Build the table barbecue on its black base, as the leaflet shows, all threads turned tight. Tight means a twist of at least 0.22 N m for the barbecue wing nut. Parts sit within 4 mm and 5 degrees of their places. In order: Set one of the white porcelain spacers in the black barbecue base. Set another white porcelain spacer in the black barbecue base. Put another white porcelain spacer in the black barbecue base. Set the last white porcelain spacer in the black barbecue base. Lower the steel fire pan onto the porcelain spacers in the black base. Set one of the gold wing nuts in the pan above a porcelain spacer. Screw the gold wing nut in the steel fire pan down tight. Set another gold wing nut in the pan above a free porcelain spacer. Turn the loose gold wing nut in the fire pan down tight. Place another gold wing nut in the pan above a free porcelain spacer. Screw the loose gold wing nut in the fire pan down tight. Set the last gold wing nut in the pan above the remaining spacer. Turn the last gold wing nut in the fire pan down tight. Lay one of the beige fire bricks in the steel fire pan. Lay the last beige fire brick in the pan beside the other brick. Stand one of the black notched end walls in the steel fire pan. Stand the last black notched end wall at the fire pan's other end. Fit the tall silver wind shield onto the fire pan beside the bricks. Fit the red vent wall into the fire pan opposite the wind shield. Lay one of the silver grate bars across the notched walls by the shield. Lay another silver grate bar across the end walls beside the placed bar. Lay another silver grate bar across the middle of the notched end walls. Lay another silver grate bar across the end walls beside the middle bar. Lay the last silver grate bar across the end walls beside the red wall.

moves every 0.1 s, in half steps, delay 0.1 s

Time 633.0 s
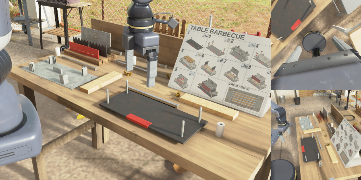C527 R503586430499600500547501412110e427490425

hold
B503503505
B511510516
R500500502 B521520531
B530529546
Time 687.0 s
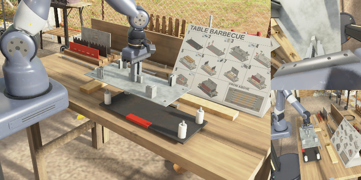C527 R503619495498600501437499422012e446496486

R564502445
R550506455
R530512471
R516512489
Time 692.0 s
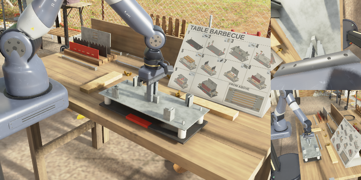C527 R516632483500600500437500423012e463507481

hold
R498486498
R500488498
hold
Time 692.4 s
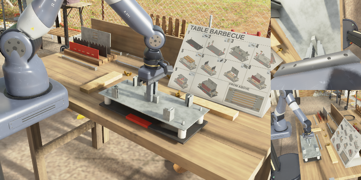C527 R516632483500600501436500423012e463506480

R500488500
hold
R500488502
R497488504
hold
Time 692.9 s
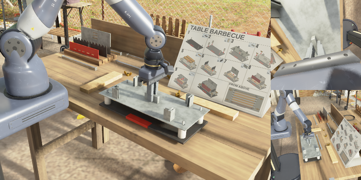C527 R516632483499600501436500423012e463507480

R496488499
hold
R496490497
hold
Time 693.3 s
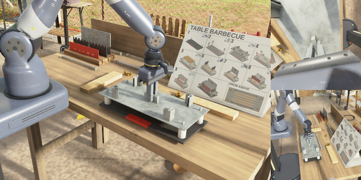C527 R516632483499600501436500423012e463507480

R498492500
R500492500
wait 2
R498482500
R498470500
R498462500
R498460500
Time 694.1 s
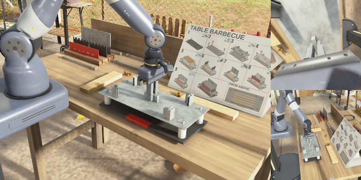C527 R516631483499600501436500423012e462506480

R498464500
R500468500
R498476500
hold
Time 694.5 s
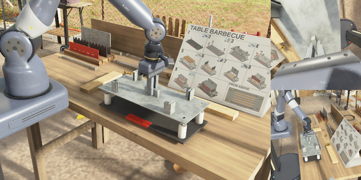C527 R516625483499600501436500423012e459503480

hold
hold
R498496500498500500500
R498506500496498497500
R498508502
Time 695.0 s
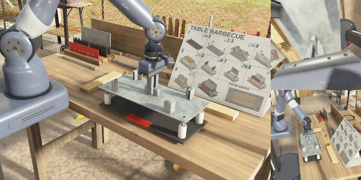C527 R516625483500600501436500423012e459503480

R498504500
R498502498
R498506498
R498512498
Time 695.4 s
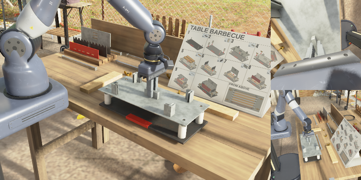C527 R516628483500600500437500422012e461504481

R498516498
R498520498
R498524498
hold
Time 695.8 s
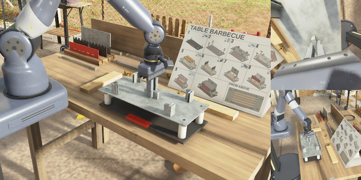C527 R516628483501600499437500422012e461505481

hold
hold
R496506499
R498494500
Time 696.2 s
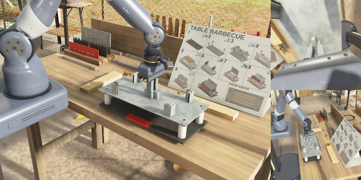C527 R516629483501600499437500422012e461505481

R498484500
R498472500
R498464500
R498464498
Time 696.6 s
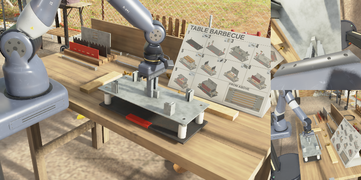C527 R516627483500600499437500422012e460504481

R496474499
hold
R498488500
hold
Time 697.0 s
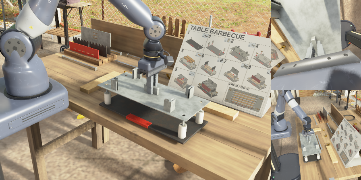C527 R516625483500600499437500422012e458503481

hold
hold
R498500500
R500512500498502498500
R498512500
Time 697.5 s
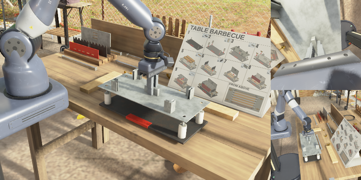C527 R516627483501600499437500422012e459503481

R498506500
R498502500
R498502500
R496500499
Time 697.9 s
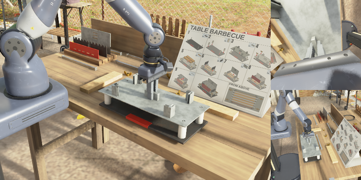C527 R516631483502600498436500423012e461505481

R496498499
R498496500
R498496500
R498494500
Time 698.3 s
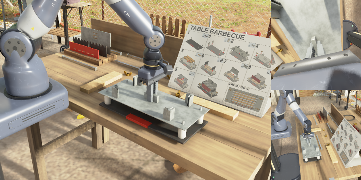C527 R516633483501600499436500423012e463506481

R498494500
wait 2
R498490502
R498488502
hold
R496488501
R496488499
hold
R496488497
R498490498
hold
R500490500
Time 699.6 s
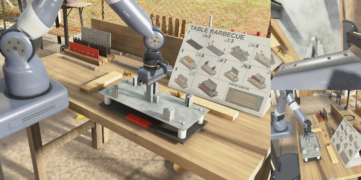C527 R516633483501600499436500423012e463506481

hold
R500490502
hold
R498490502
R498492502
R496492499
hold
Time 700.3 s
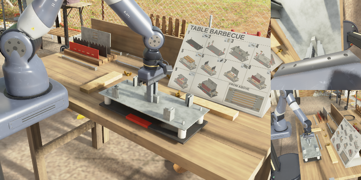C527 R516633483502600498436500423012e463507481

hold
R498502500500500500512
hold
hold
R496500499
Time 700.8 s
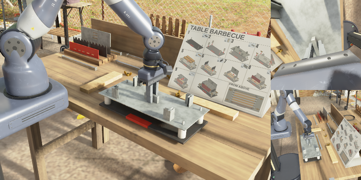C527 R516633483502600498436500423024e463507481

hold
hold
hold
hold
R498472500
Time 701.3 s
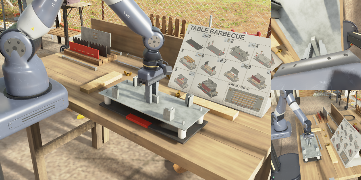C527 R516633483502600498436500423024e463507481

R500446500
R503434505500494500500
R506440511500486500506
R519456526500470502500
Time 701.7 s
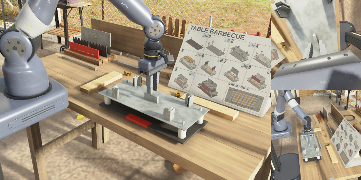C527 R516624483502600498438500422024e458503481

R532476543500450502500
R542494557500434502500
R545504564500424502500
R546512566500422502500
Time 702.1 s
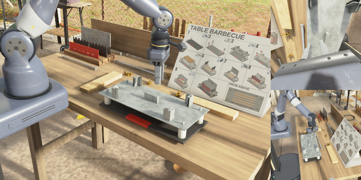C527 R524618494501600499476499403030e458503485

R548516566500422502500
R547522564500424502500
R547526564502422502500
R546532566502422502500
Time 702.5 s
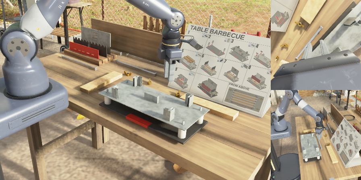C527 R534623508500600499534499406030e467511492

R547538564502424500500
R541544559502430500500
R535550550502440500500
R523546531500460498500
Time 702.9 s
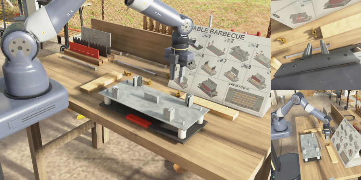C527 R544632522498600500579501439030e476524500

R509538514500480498500
R501520504
hold
hold
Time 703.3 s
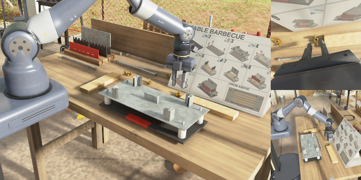C527 R546639526499600500587501450030e481531503

hold
hold
R500522498
R500544498
R500550500
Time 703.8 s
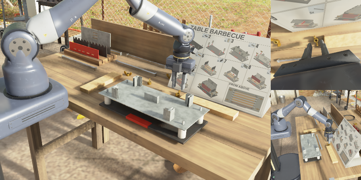C527 R546643525499600500587501450030e481532503

R498542500
R498524500
hold
hold
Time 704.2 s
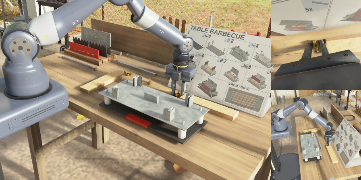C527 R546650525499600500587501450030e484538504

R498498498502500500470
hold
hold
hold
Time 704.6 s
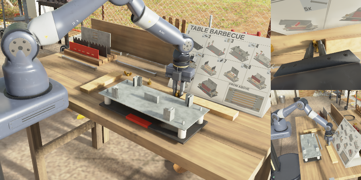C527 R546650525499600501587501450017e484538504

hold
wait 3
R498474498
R500448492500498498500
R503430472500494498500
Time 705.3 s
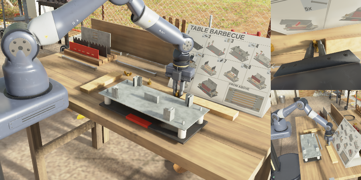C527 R546648525499600501587501450017e483537504

R507424453500492500500
R512424429500488502500
R515430413500484500500
R517438401500482500500
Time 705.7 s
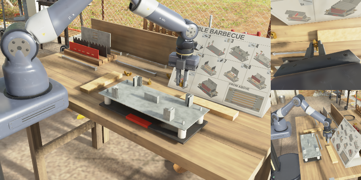C527 R548635518499600501589501454017e480527497

R516446395498482500500
R518456389498480500500
R518466387500480500500
R520478388500482500500
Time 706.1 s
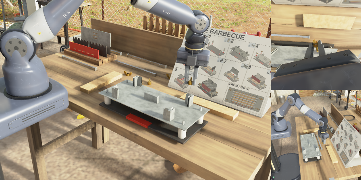C527 R553621493499600501595501469017e478522485

R518490396498482500500
R514508419498484500500
R509524443500490500500
R504532470
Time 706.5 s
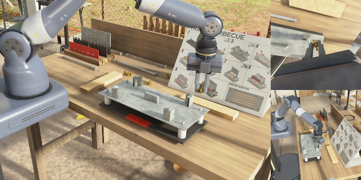C527 R557619471499600501598501483017e480525474

R500532490
R498520500
hold
hold
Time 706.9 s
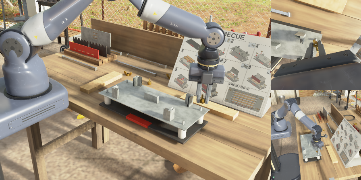C527 R558625467499600501599501484017e482528472

hold
R498512502
R498524502498498498500
R498522502
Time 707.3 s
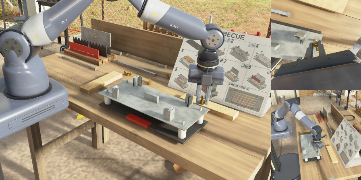C527 R558627467499600501599501484017e483529472

R500512502
R500508500
R498508500
R498506500
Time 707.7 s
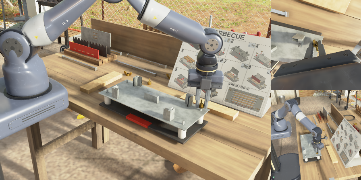C527 R558630467500600500599500485017e484530472

hold
hold
hold
R498502500
R498506500500508500500
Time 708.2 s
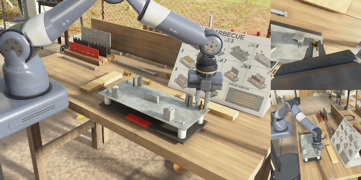C527 R558631467500600500599500485017e484531472

R498506500500544500500
R500502500500582500500
R500502500500600500500
R500502500500604500500
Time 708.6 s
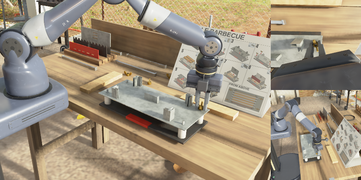C527 R558632467500600500589500455017e484531472

R500502500500604498500
R500502500500604498500
R500502500500604500500
R498502500500604500500
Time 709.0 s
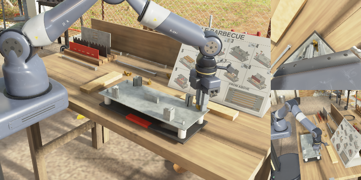C527 R558632467500600500531500405017e484531472

R498502500500606498500
R498502500500604498500
R498502500500604500500
R498502500500604500500
